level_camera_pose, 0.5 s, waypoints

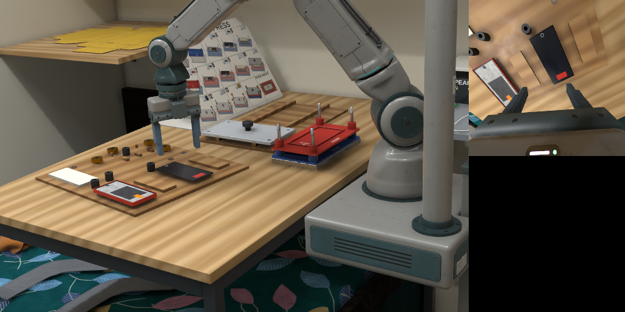R -166 520 1601, 1 100 0, 92 -1 40, 79. Base. Camera 1461, -2 33 94, 100 7 0
R458630650501600500592499540079 B500500500

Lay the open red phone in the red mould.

R427636633500600500570500572079
